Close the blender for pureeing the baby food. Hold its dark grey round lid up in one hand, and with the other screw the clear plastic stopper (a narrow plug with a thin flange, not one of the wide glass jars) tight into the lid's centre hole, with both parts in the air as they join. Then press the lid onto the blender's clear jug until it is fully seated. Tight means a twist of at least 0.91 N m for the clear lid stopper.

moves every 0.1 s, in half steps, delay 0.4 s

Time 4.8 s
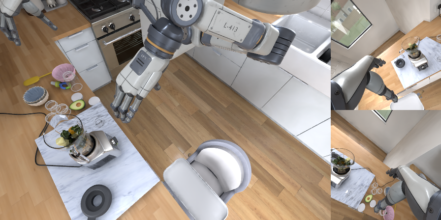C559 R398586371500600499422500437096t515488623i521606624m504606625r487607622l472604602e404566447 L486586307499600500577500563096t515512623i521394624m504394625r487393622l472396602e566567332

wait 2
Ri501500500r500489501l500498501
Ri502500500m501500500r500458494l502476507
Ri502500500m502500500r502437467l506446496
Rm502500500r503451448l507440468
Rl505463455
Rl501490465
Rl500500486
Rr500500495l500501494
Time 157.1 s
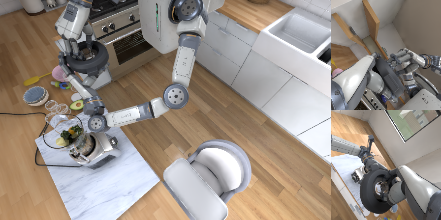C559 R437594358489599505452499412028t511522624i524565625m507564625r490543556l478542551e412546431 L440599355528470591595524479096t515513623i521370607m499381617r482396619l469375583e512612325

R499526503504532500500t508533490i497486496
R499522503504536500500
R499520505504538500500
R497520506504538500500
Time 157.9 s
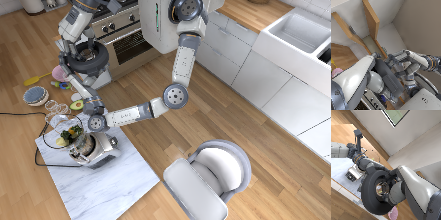C559 R437595358492599509427500431026t502522623i524562624m507565625r490543556l478542551e416543424 L440599356528470591595523478096t514513622i521370607m499381617r482395619l469375583e511612325

hold
R499520507502504499500
R497520506497504499500
R497520506494504501500 Lt501482505
R495520507492506502500 Lt499482505
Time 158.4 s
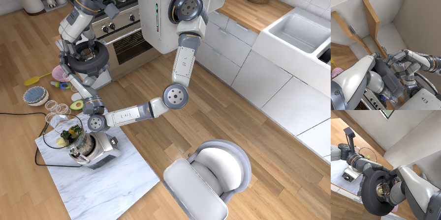C559 R437595358492599510420500440025t499523622i524561624m508564625r490543556l478542551e419542422 L440599356529470591595523478096t514513622i521370607m499381617r481396619l469375583e511612325

R496520505494510501500
R496520505498514501500 Lt502481505r505509502
R498520504503518501500 Lt504480505
R497520502503518498500 Lt506482505m504512503r505510502
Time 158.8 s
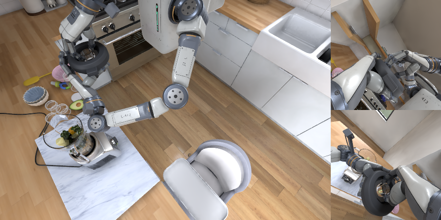C559 R437595358491599505420496441025t499523622i524561624m508564624r490543556l478542551e418542423 L440600356528470591595523478096t513513622i521370607m499381617r481395619l469375583e511612325

R496520505503516498500
hold
L502490499
hold
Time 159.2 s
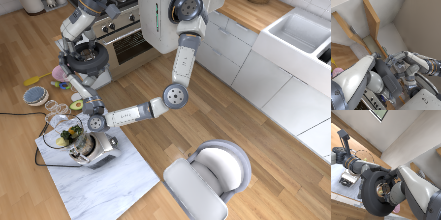C559 R437596358490599502416492447024t497523622i523560624m508564624r490543556l478542551e419542421 L440600356528470591595523478096t509512622i521370607m498380616r480394618l469375583e511612325

hold
R500502500505492497500
R498500501509482495500
R499502503510478494500
R501500502511476496500t518531491m498486494
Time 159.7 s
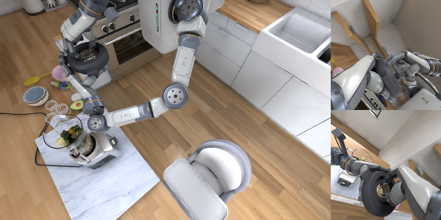C559 R437596358490599503413493451023t496524621i523560624m508564624r490543556l478542551e420541420 L440600356528470591595522478096t510512622i521370607m498380616r480394619l469375583e511612325

R503494501510476497500
R503492501510480497500t514532491
R500496500506488499500t512531491i498487495 Lt500482505
Rt510531491 Lt498482504
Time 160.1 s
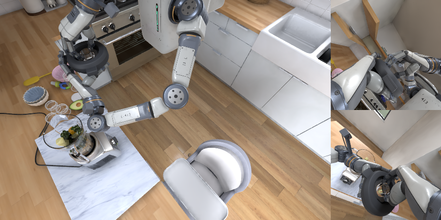C559 R437594358491599506419497441025t499523622i523561624m507564625r490543556l478542551e419542422 L440599356528470591595524478096t512512622i521370607m499380617r481394619l469375583e512612325

Lt495482504
Rt508531490m499486494 Lt493481504
R501500502t506523495i499490497m499489496
R503498505t502508499i500497499m500496499
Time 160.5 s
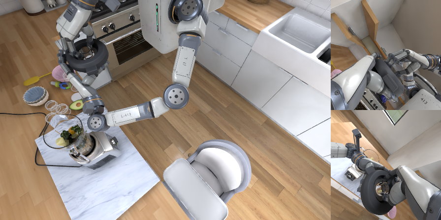C559 R437593358491599511429502430026t503523623i523564625m507565625r490543556l478542551e417542424 L440598356528470591595525479096t516513622i521370607m501380617r483395619l469375583e512612325

R506496506t501499500i500501500m500501500
R505496504499494498500t500497500i499503500m500503500
R502498503499486498500t500495500i499504500m500504500
R501498502498480497500t507495501i499507500m500506499r500498504l500499504
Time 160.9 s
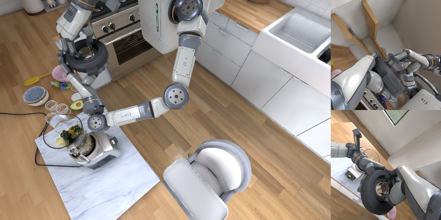C559 R437593358491599511429502430026t502523623i524564625m506565625r490543556l478542551e417542424 L440598356528470591595524479096t513512623i521370607m501380617r483394619l469375583e512612325

R501500502496476498500t509499501i500507500m500506499l500499503
R501500502496472498500t509501501m500503500r500498507l501498506
R501500502496472498500t506503500i501500500r500500504l500500503
R501500502495472496500r500500504l500500503
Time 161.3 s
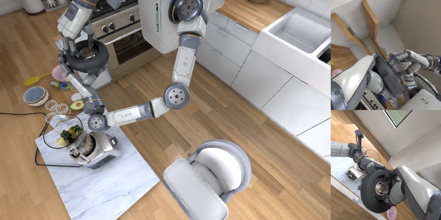C559 R438593359491599510432501426034t502520623i524568625m507569626r490543556l478542551e416543426 L440598356528470591595524479096t512512622i521370607m502380617r483394619l469375583e512612325

R498500501495472496500t502501500m500499500l500500502
R498500501496478498500r500500502
R500500500497484499500r500500502
R502504499l500500501
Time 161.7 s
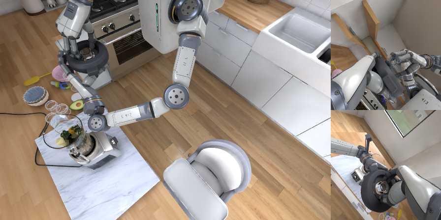C559 R438592359492599506448501414041t513519624i524575625m507574625r490541562l479540556e412545431 L440598356528470591595524479096t511512622i521370607m502380617r483394619l469375583e512612325

R501506502r500499501
R501506502
Rl501499501
hold
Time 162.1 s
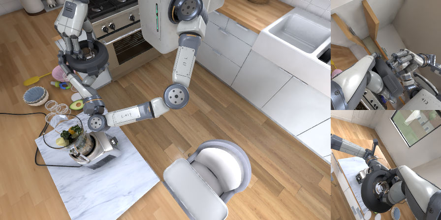C559 R438593359493600502464499407038t515520624i524573625m507573625r490541565l478540558e409549435 L440598356528470591595524479096t511512622i521370607m502380617r483394619l469375583e512612325

Rm499501500
Rm499500500
R499504498t501507499i499497499m500497499r500500499l500500499
R499508498t501514498i499493499m500494499r500500497l500500497
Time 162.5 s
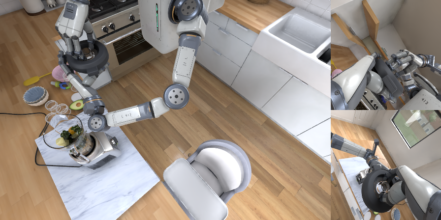C559 R438593359493600501464499407038t515520624i524573625m506573625r490540566l479539560e408550435 L440599356528470591595524479096t511512622i521370607m502380617r483394619l469375583e512612325

R499508498t502519496i499491499m500492498l501500497
Rt501513498i499496500m500495499r500500497
R500504500t501510498r500500497l501501497
Rt501507499i500498500m500497500r500500497
Rt501504500i500499500m500498500l500500499
R500506500t500502500m500499500r500500501l500499501
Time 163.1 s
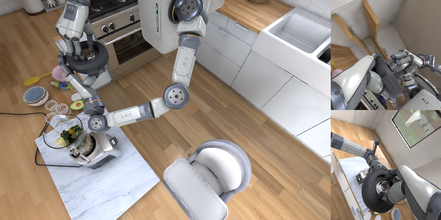C559 R438594359493600501464499407031t515524624i523569625m506570624r490540563l479539557e408550435 L440599355527470591595524479096t510512622i521370607m501380617r483394619l469375583e512612325

Rt500499500i500501500m500501500r500500502
Ri500502500m500502500l500500502
hold
hold
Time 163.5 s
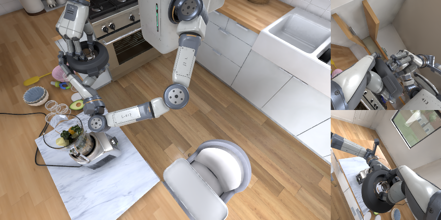C559 R438594359493600501464498407032t515523624i523569625m506570625r491540561l479539555e408550435 L440599356527470591595524479096t509512622i521370607m501381617r483394619l469375583e512612325

Rm500503500
Ri500496500m500503501r499500503l500500503
R501506502498500508500t500499500m500502501
R504506502496498516500i500496500
R504506502498498513500t501506499i500498499m500500501
R501504502500500504500t502519496i499493498m500494498r500501498l500500498
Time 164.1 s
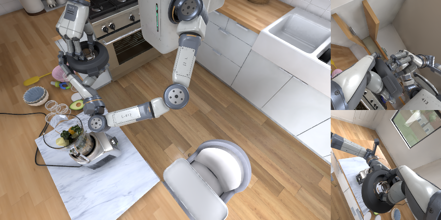C559 R438594359493600501464498407034t515522624i523571625m506570624r491540563l479539557e408550435 L440599355527470591595524479096t509513622i521370607m501381617r483394619l469375583e512612325

Rt503530491i499488496m500488496r500500497l501500497
Rt503532489i498486496m500486495
Rt503531489i498485496r500500497l501501497
Rm499486495r500500497
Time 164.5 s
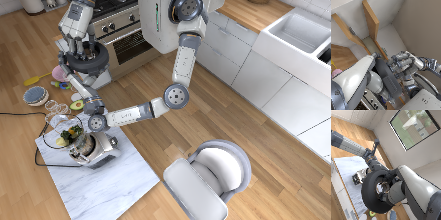C559 R439594359485599499465494407032t515522624i524568625m506570625r490540566l478539560e409549434 L440599356528470591595524479096t507513622i521370607m501381617r483394618l469375583e512612325

Rl500500498
R499504498r500501497l500500498
hold
Rr500501497l500501498
hold
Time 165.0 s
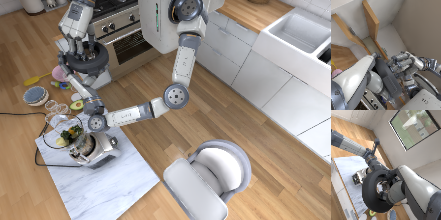C559 R438594359485599499465494407029t515525624i524568625m506569624r490540561l479540555e409548434 L440599355527470591595524479096t507513622i521370607m501381617r483394618l469375583e512612325

R498508501500502500500 L501496502499500498500
R497512499500504500500r500501499l500501498 L501496502500500496500
R497514499500508500500 L501494502500502496500
R497514499501514502500 L501492502500502496500
R497514499501520502500r500502499
R497516499500520500500 L502490503
